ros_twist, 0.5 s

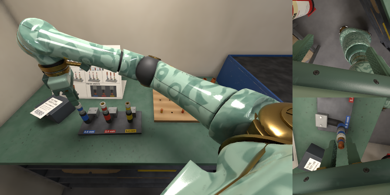R 563 -52 199, 0 0 -100, -96 30 0, 21. L 383 291 299, 0 0 -100, 0 -100 0, 110. Base. Head -40 44. Camera 157 -52 510, 55 -46 -69, -64 -77 0

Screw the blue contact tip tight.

right_twist: {linear: {x: 0.001, y: 0.000, z: 0.000}, angular: {x: -0.01, y: -0.01, z: 0.50}}
right_gripper: {position: 0.000}
left_twist: {linear: {x: 0.000, y: 0.000, z: 0.000}, angular: {x: 0.00, y: 0.00, z: 0.00}}
left_gripper: {position: 0.110}
cmd_vel: {linear: {x: 0.000, y: 0.000}, angular: {z: 0.000}}
head: {pan: 0.00, tilt: 0.00}
